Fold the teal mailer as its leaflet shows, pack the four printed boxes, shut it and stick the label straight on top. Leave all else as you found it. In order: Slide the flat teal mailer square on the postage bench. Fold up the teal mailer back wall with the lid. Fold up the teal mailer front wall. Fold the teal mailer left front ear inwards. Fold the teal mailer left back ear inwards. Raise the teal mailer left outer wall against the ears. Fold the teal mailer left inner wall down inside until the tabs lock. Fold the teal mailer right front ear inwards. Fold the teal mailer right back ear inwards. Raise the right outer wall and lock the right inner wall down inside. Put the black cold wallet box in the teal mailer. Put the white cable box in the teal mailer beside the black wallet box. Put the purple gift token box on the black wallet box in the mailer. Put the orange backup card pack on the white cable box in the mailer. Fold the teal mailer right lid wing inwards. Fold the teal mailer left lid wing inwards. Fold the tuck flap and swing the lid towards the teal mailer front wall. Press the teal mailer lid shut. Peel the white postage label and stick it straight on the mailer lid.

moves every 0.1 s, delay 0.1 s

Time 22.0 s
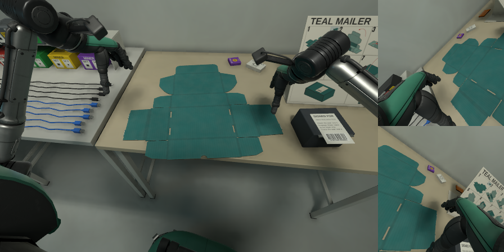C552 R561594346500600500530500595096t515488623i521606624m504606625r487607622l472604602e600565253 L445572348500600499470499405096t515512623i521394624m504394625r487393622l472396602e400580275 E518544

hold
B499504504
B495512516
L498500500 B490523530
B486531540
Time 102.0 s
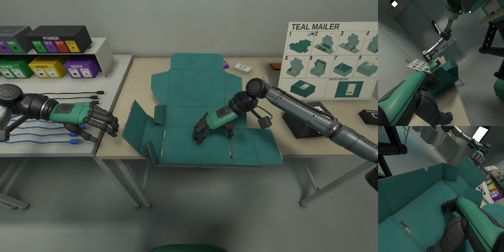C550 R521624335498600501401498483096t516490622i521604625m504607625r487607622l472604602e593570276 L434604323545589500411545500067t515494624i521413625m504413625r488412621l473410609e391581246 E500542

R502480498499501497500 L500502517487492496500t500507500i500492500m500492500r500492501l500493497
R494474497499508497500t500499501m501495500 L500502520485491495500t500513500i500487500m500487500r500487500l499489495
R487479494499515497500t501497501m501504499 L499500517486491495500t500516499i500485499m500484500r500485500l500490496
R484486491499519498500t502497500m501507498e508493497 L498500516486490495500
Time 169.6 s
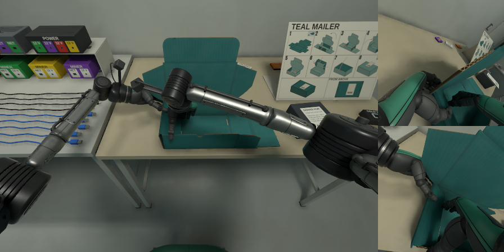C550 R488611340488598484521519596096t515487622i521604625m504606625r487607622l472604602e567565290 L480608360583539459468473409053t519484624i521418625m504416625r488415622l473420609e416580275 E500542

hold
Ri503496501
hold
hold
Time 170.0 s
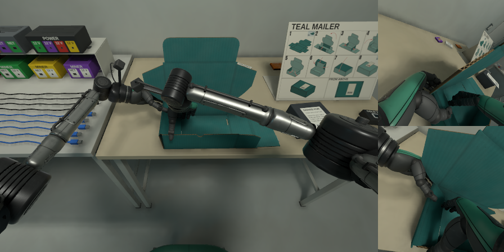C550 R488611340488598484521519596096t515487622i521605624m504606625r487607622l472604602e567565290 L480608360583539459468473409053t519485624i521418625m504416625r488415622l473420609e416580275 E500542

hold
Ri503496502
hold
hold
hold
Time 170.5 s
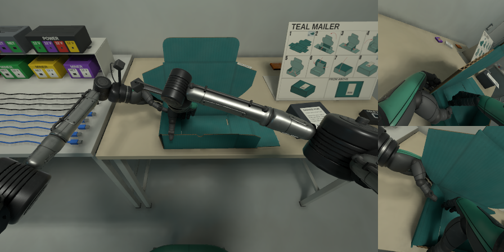C550 R488611340488598484521519596096t515487622i521605624m504606625r487607622l472604602e567565290 L480608360583539459468473409053t519485624i521418625m504416625r488415622l473420609e416580275 E500542

hold
hold
hold
Rt497505501i504497501
hold
hold
hold
Rt498506501
hold
Ri503498501
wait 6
Rt498505501
hold
hold
hold
Ri504499500
hold
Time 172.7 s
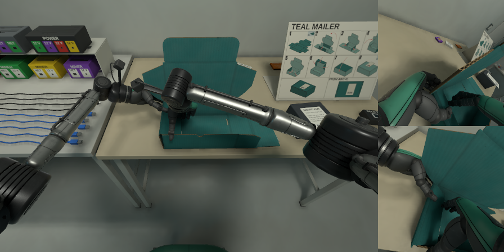C550 R488611340488598483521519596096t515487622i521605624m504606625r487607622l472604602e567565290 L480608360583539459468473409053t519485624i521418625m504416625r488415622l473420609e416580275 E500542

hold
hold
hold
Ri503501500
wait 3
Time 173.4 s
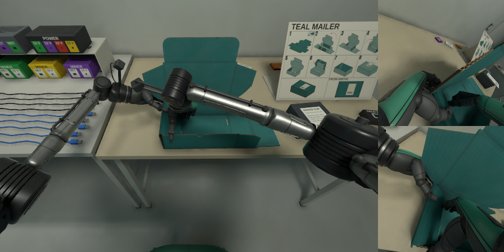C550 R488611340488598483521519596096t515487622i521605624m504606625r487607622l472604602e567565290 L480608360583539459468473409053t519485624i521418625m504416625r488415622l473420609e416580275 E500542

Rt499505501
hold
hold
hold
Ri503500500
hold
hold
hold
Ri503501500
hold
hold
hold
Rt498505501
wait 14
Ri504500500
hold
hold
hold
hold
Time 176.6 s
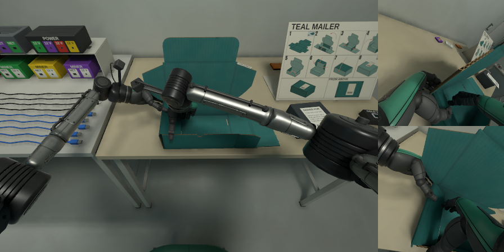C550 R488611340488598483521519596096t515487622i521606624m504606625r487607622l472604602e567565290 L480608360583539459468473409053t519485624i521418625m504416625r488415622l473420609e416580275 E500542

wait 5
Ri503499500
hold
hold
hold
Ri503497501
Ri503496501
Ri503494502
R499506502497498501500i503491503 L499505498500501500500
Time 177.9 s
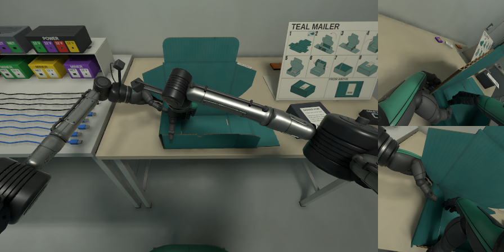C550 R488611340488598483521519596096t515487622i521606623m504606625r487607622l472604602e567565290 L480608360583539459468473409053t519485624i521418625m504416625r488415622l473420609e416580275 E500542

R498507502495495503500i502489503 L499506497503501500500
R497509502493493504500i503489503 L500506497505501500500
R496510502492493505500i503488503 L500507497506501501500
R495511501492493506500i505486504 L500508497506501501500
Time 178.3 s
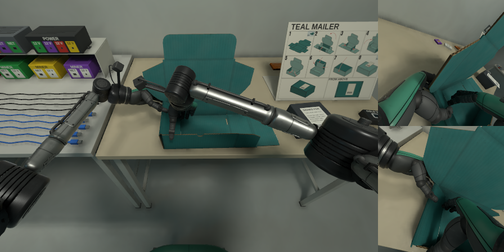C550 R487611340484596479515524596096t515486622i518606624m504606625r487607622l472604602e568566290 L479609360583541462468479407053t521484624i521417625m504416625r488415622l473421609e415581273 E500542

R495512501491492507500 L500508497506501500500
R495513500490492506500 L501508497506501500500
R495511500491493506500i506485504 L501509496507501500500
R495509500492493507500i506486503 L500509496506501500500
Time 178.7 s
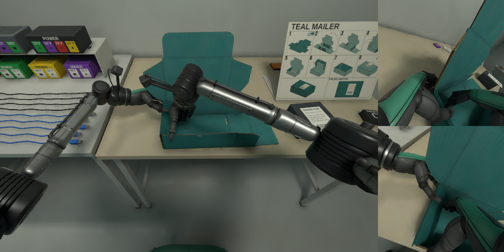C550 R486613340479593469505533594096t516484621i520602625m504606625r487607622l472604602e569567289 L480609359583545467469487406055t526485624i521415625m504416625r488415622l473421609e414583270 E500542

R495508500493493507500 L500509496
R494507500494494506500e501502499
R493505500497494504500i504492502 L500509496501502500500
R494503501500494502500t497508502i502497501 L499508497
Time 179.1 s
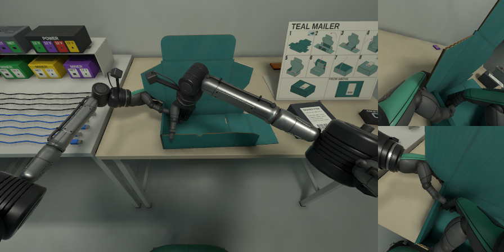C550 R484614339474588460496540592096t515485621i524592627m504606625r487607622l472604602e569568288 L480609359583545468470490405053t527484624i521416625m504416625r488415622l473421609e413584269 E500542

R494502502503494500500
R494502502503495500500i501500500
Ri501502500
Ri500503499
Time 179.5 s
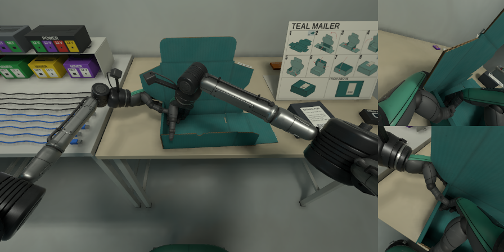C550 R483614339476589460490538592096t514484621i524592628m504606625r487607622l472604602e568567289 L479609359583545468470490405053t527485624i521416625m504417625r488415622l473421609e413584269 E500542

Rt499508502i500504499
Ri500505499
Ri500505499
Ri500504499
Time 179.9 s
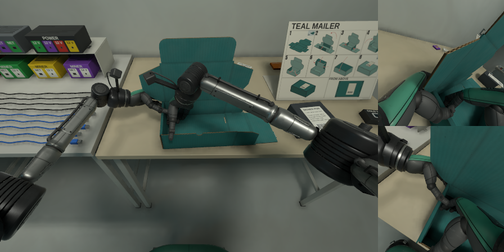C550 R483614339476589460490538592096t514485622i522595627m504606625r487607622l472604602e568567289 L479609359583545468470490405053t527485624i521416625m504417625r488415622l473421609e413584269 E500542

Ri500504499
Rt500507501
R498503502i500503499
hold
hold
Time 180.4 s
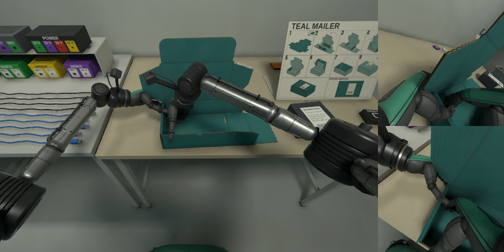C550 R483614339476589460490538592096t514486621i520598626m504606625r487607622l472604602e568568289 L479609359583545468470490405053t526484624i521416625m504417625r488415622l473421609e413584269 E500542

R498503502501499500500
Rt501506502
Ri502501500
Ri502500500
R498502502
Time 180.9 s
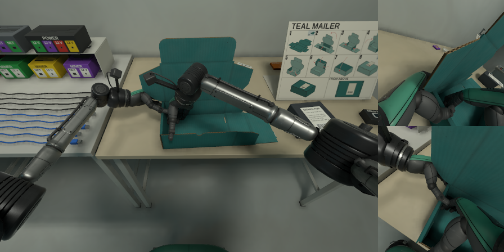C550 R483614339476589460489538592096t515484621i520598626m504606625r487607622l472604602e568568289 L479609359583545468470490405053t526485624i521416625m504417625r488415622l473421609e413584269 E500542

Ri502499500
hold
Ri501498501
Ri501498501
Ri501497501
Ri501497501
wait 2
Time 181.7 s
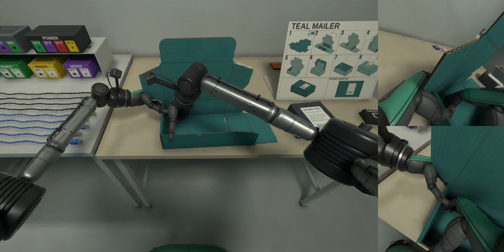C550 R483614339476589460489538592096t515485622i521596627m504606625r487607622l472604602e568568289 L479609359583545468470490405054t526485624i521416625m504417625r488415622l473421609e413584269 E500542

Ri501499500
Ri502500500
hold
Ri502501500
hold
hold
Ri501502499
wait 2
Ri501499501
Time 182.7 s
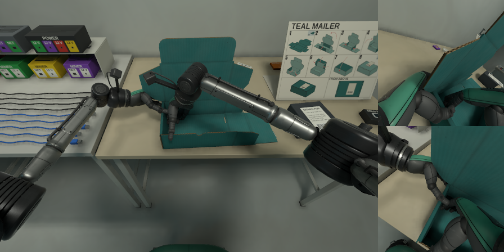C550 R483614339476588460489538592096t515485622i521597626m504606625r487607622l472604602e568568289 L479609359583545468470490405053t526485624i521416625m504417625r488415622l473421609e413584269 E500542

hold
hold
Ri501501499
Ri501502499
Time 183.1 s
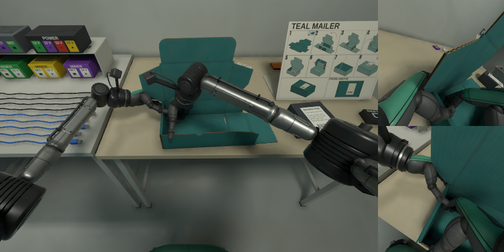C550 R483614339476588460489538592096t515485622i521597627m504606625r487607622l472604602e568567289 L479609359583545468470490405054t526485624i521416625m504417625r488415622l473421609e413584269 E500542

Ri501503499
hold
Ri502501500
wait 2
Ri502499500
hold
Ri501498501
Ri501497501
hold
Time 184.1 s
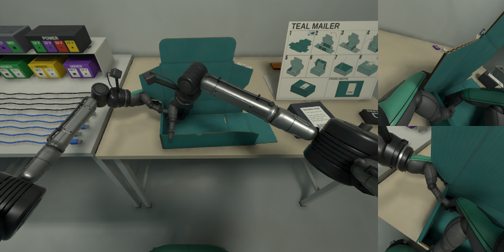C550 R483614339476589460489538592096t515485622i521597626m504606625r487607622l472604602e568567289 L479609359583545468470490405054t526485624i521416625m504417625r488415622l473421609e413584269 E500542

Ri501499500
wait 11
Ri501499500
hold
hold
hold
Ri501498501
hold
hold
hold
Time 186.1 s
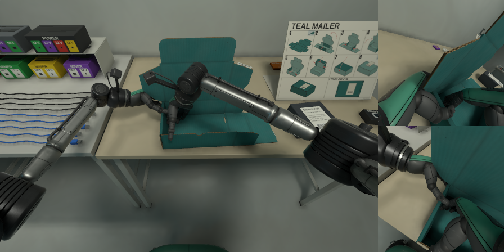C550 R483614339476589460489538592096t515485622i521596626m504606625r487607622l472604602e568568289 L479609359583545468470490405054t526485624i521416625m504417625r488415622l473421609e413584269 E500542

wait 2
Rt499507501i502499500
Ri502500500
hold
Ri501499500
Rt499507502i501500500
Ri501499500
Ri501499501
Rt499508502
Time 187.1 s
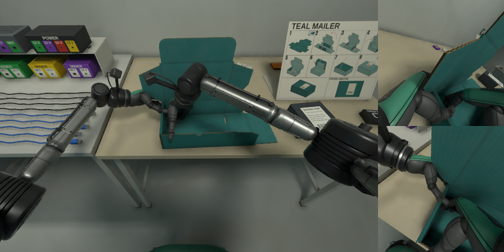C550 R483614339476589461489538592096t515484621i521596626m504606625r487607622l472604602e568568289 L479609359583545468470490405054t526485624i521416625m504417625r488415622l473421609e413584269 E500542

Ri501501500
Ri501502499
Ri501503499
Ri501503499
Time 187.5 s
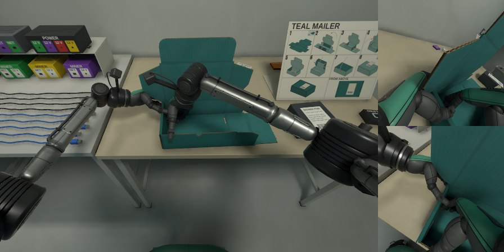C550 R483614339476589460489538592096t515485622i521597626m504606625r487607622l472604602e568568289 L479609359583545468470490405054t526485624i521416625m504417625r488415622l473421609e413584269 E500542

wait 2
Ri501500500
hold
Rt498507501
Ri501499500
hold
Rt498507502i501498501
Rt498508502i501497501
hold
Rt498508502i501500500
Ri501500500
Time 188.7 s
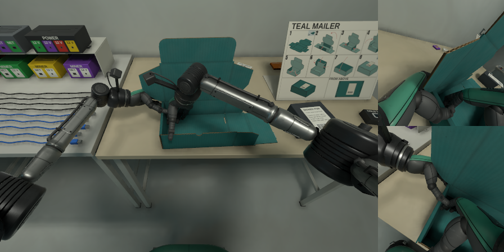C550 R483614339476589460489538592096t515485621i521597626m504606625r487607622l472604602e568568289 L479609359583545468470490405054t526485624i521416625m504417625r488415622l473421609e413584269 E500542

hold
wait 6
R500503502500502506500
R502503502499505511500
R502504502499505514500i502500500
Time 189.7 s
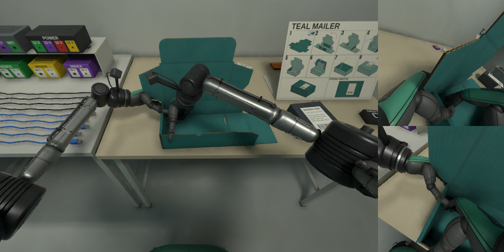C550 R483614339468586460490538592096t515485622i520597626m504606625r487607622l472604602e571570287 L480609359583545468470490405053t526485624i521416625m504417625r488415622l473421609e413584269 E500542

R502504502499504514500
R500504502499501512500
R498504502499499508500i502499500
R496503502500497505500t495508501i503499501
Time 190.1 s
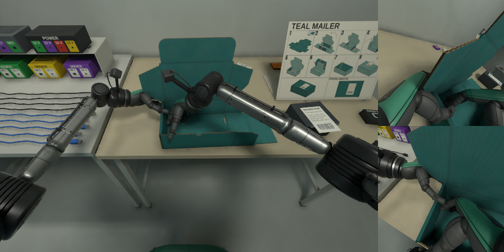C550 R483614339453579460487539591096t518485622i519597626m504606625r487607622l472604602e575574283 L479609359583545468470490405054t526485624i521416625m504417625r488415622l473421609e413584269 E500542

R496503502t494508501i504498501
R495503501500496501500i505499501
R494503501500495501500t493508502i505501500
Rt492508502i506501500
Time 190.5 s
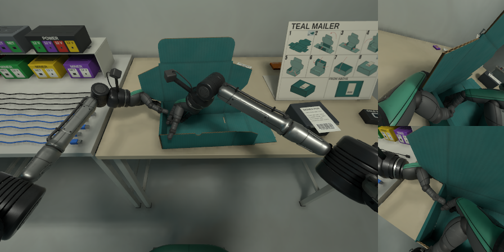C550 R482614339453578459484538591096t518485621i518596627m504606625r487607622l472604602e575574283 L479609359583545469470490405054t525485624i521416625m504417625r488415622l473421609e413584270 E500542

Ri506502499
Rt492509501i507503499
hold
Rt492509501i507501501
